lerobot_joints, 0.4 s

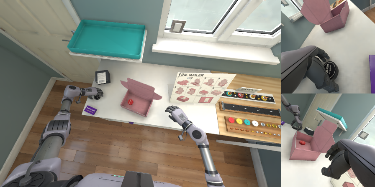R joints -26 27 109 -102 35 121, 358 -181 934, 30 31 -90, 73 54 42, 32, tips 15 24 124, 23 71 125, 5 70 125, -13 71 122, -33 71 110. L joints 21 34 31 -104 70 70, 461 443 797, 0 0 -100, -49 87 0, 82, tips 15 2 124, 25 -95 126, 5 -95 126, -15 -95 122, -38 -95 107. Torso joints 637. Base. Head 7 69. Camera 215 7 1644, 36 4 -93, 12 -99 0
{"right_j1.pos": -26.3, "right_j2.pos": 27.1, "right_j3.pos": 109.1, "right_j4.pos": -102.5, "right_j5.pos": 34.9, "right_j6.pos": 120.7, "right_grip.pos": 33, "right_thumb_x.pos": 15.2, "right_thumb_y.pos": 23.6, "right_thumb_z.pos": 124.2, "right_index_x.pos": 22.6, "right_index_y.pos": 70.7, "right_index_z.pos": 125.4, "right_middle_x.pos": 5.0, "right_middle_y.pos": 70.4, "right_middle_z.pos": 125.1, "right_ring_x.pos": -12.9, "right_ring_y.pos": 70.7, "right_ring_z.pos": 121.6, "right_little_x.pos": -33.1, "right_little_y.pos": 71.0, "right_little_z.pos": 109.7, "left_j1.pos": 21.4, "left_j2.pos": 33.9, "left_j3.pos": 31.2, "left_j4.pos": -104.1, "left_j5.pos": 69.8, "left_j6.pos": 69.5, "left_grip.pos": 85, "left_thumb_x.pos": 14.9, "left_thumb_y.pos": 2.0, "left_thumb_z.pos": 124.3, "left_index_x.pos": 24.9, "left_index_y.pos": -94.6, "left_index_z.pos": 125.5, "left_middle_x.pos": 5.0, "left_middle_y.pos": -94.9, "left_middle_z.pos": 125.5, "left_ring_x.pos": -15.1, "left_ring_y.pos": -95.1, "left_ring_z.pos": 121.7, "left_little_x.pos": -38.1, "left_little_y.pos": -94.5, "left_little_z.pos": 107.0, "t1.pos": 637.2, "forward.pos": 0.0, "left.pos": 0.0, "turn_left.pos": 0.0, "pan.pos": 6.9, "tilt.pos": 68.8}

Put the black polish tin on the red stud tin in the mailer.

{"right_j1.pos": -26.3, "right_j2.pos": 27.1, "right_j3.pos": 109.1, "right_j4.pos": -102.5, "right_j5.pos": 34.9, "right_j6.pos": 120.7, "right_grip.pos": 33, "right_thumb_x.pos": 15.4, "right_thumb_y.pos": 23.9, "right_thumb_z.pos": 123.7, "right_index_x.pos": 22.4, "right_index_y.pos": 71.5, "right_index_z.pos": 126.3, "right_middle_x.pos": 5.0, "right_middle_y.pos": 70.2, "right_middle_z.pos": 125.1, "right_ring_x.pos": -13.2, "right_ring_y.pos": 70.6, "right_ring_z.pos": 121.7, "right_little_x.pos": -32.7, "right_little_y.pos": 70.9, "right_little_z.pos": 109.7, "left_j1.pos": 21.5, "left_j2.pos": 33.9, "left_j3.pos": 31.0, "left_j4.pos": -104.1, "left_j5.pos": 69.8, "left_j6.pos": 69.4, "left_grip.pos": 74, "left_thumb_x.pos": 14.9, "left_thumb_y.pos": -5.2, "left_thumb_z.pos": 124.3, "left_index_x.pos": 24.4, "left_index_y.pos": -88.1, "left_index_z.pos": 125.5, "left_middle_x.pos": 5.0, "left_middle_y.pos": -88.3, "left_middle_z.pos": 125.5, "left_ring_x.pos": -14.6, "left_ring_y.pos": -88.5, "left_ring_z.pos": 121.7, "left_little_x.pos": -36.5, "left_little_y.pos": -88.8, "left_little_z.pos": 109.1, "t1.pos": 637.1, "forward.pos": 0.0, "left.pos": 0.0, "turn_left.pos": 0.0, "pan.pos": 7.0, "tilt.pos": 68.8}
